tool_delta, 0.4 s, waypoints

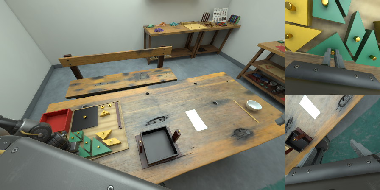R 549 338 162, 0 100 0, 96 0 -28, 110. L -420 731 165, 0 100 0, 97 0 24, 13. Base. Head 16 48. Camera 1547, 0 74 67, 100 0 0

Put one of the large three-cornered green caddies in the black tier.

R500500500 L500500491500500500487 B500500500
